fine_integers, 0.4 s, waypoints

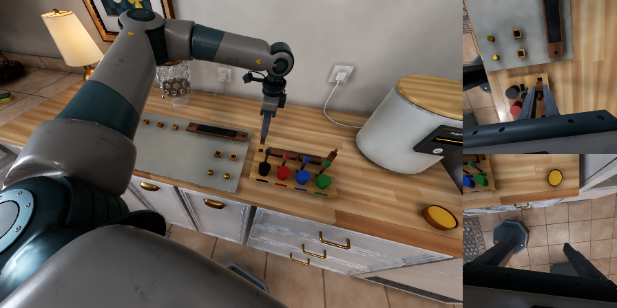R 370 -426 1226, 0 0 -100, 0 -100 0, 128. L 607 170 1059, 0 0 -100, 97 26 0, 17. Base. Head 30 50. Camera 122 37 1503, 56 32 -77, 50 -87 0
36975,-42584,122595,-31395,2,30,12800,60715,16975,105851,-19157,-24887,4,1671,0,0,0,5228,8702

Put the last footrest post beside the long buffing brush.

36971,-42552,122611,-31407,2,17,12800,60644,17001,99978,-19184,-24905,12,0,-4,3,-3,5224,8702
